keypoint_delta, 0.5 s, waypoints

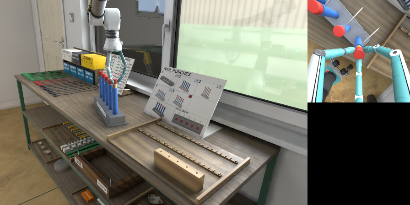R -182 280 1068, 2 100 2, 68 -1 -73, 21, tips 0 -16 199, 15 9 199, -15 9 199. Base. Camera 509, 1 34 94, 100 -4 0

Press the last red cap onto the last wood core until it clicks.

R500515500510499489489500511t500514496i479489491m520489491 B500500500
